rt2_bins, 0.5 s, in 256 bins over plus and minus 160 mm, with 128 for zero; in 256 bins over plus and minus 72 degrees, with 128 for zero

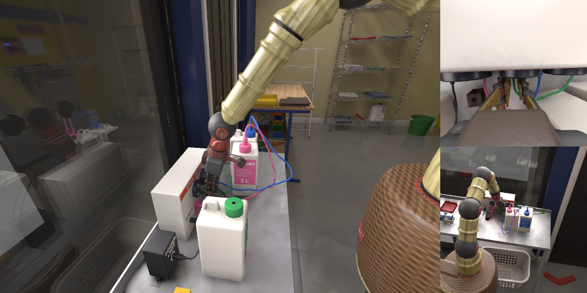R 682 42 66, 25 -10 -96, 20 -97 15, 14. Camera 383 574 539, 39 -81 -44, -91 -41 -5

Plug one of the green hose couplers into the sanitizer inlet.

0 117 127 121 127 131 127 255
